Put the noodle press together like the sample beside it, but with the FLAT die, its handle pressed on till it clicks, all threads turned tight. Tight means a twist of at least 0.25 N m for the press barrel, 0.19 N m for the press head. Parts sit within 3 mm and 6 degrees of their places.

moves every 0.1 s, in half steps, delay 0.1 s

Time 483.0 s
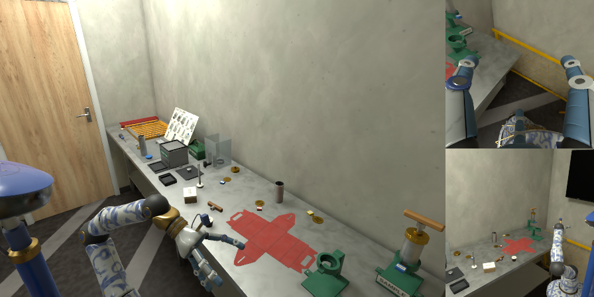C524 R496635362576548455439528426142t500418647i571541647m429541647e384648411

hold
R500498500
R500492500e500492500
R500482500e500482500
R500472500e500472500
R500466500e500464500
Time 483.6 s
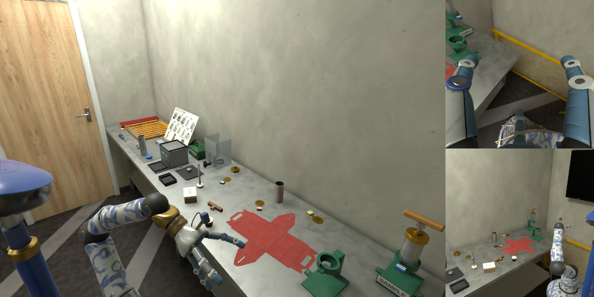C524 R496633362576548455439528426142t500418647i571541647m429541647e384646411

R500458500e500458500
R500450500e502454499
R500446500e504452499
R501450498e502452499
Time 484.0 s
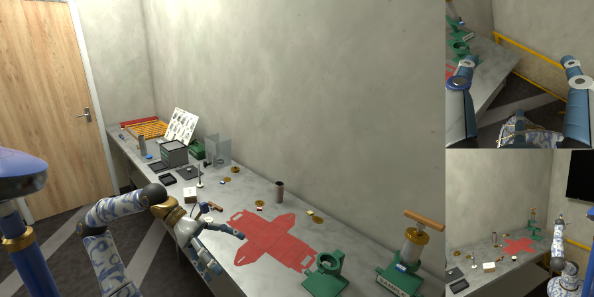C524 R496623362576548455439528426142t500418647i571541647m429541647e384635411

R501452498e501454498
R500458500e500458500
R502460501e500458500
R502458501e500458500
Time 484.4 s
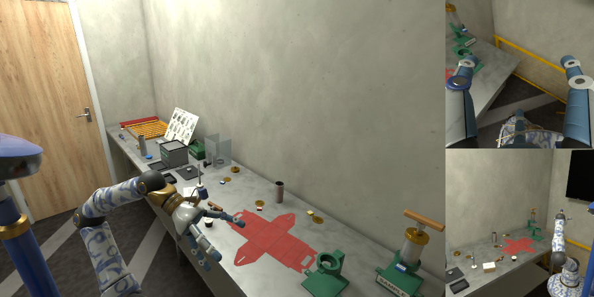C524 R496613362576548455439528426142t500418647i571541647m429541647e384626411

R500458500e500458500
R500460500e499460502
R500458500e500458500
R500458500e500458500
